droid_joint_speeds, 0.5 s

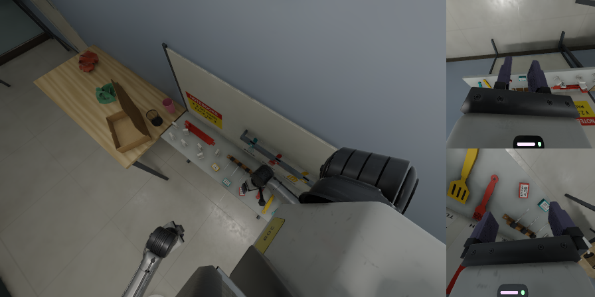R joints -38 -3 6 120 13 -87 26, 138 -216 209, -6 22 -97, 57 81 14, 94. L joints 25 45 -75 121 35 -84 -30, 278 178 281, 0 0 -100, 97 -23 0, 32. Torso joints 746. Base. Camera 197 -42 1036, 24 -27 -93, -75 -66 0

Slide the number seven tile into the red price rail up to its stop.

[0.00, 0.00, 0.00, 0.00, 0.00, 0.00, 0.00, 0.00, 0.00, 0.00, 0.00, 0.00, 0.00, 0.00, 0.00, 0.66, 0.000, 0.086, 0.006, -0.386]
